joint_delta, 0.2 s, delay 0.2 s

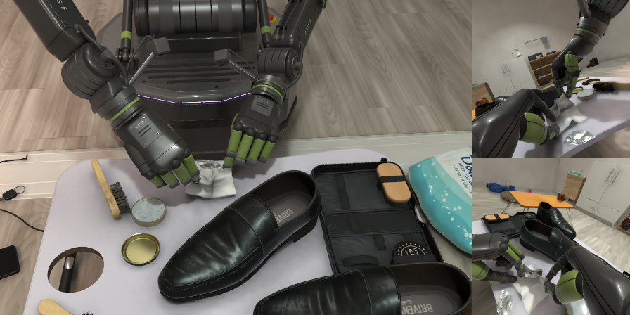R joints 71 16 -122 55 -19 9 138, 564 -17 311, -13 36 -92, 86 50 7, 0, tips 16 39 123, 17 54 124, 7 45 63, -10 42 57, -22 41 52. L joints 7 10 -30 74 -2 -3 34, 522 44 283, 45 -42 -79, -84 10 -54, 0, tips 15 -37 125, 16 -56 126, 6 -44 75, -10 -40 66, -22 -39 60. Torso joints 20. Camera 1152 13 883, -74 5 -67, 7 100 0

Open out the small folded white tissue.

Rt500502500i500498499m500500500r500500500l500500500 L502497500492500504499501t500500500i500500500m500500500r500500500l500500500
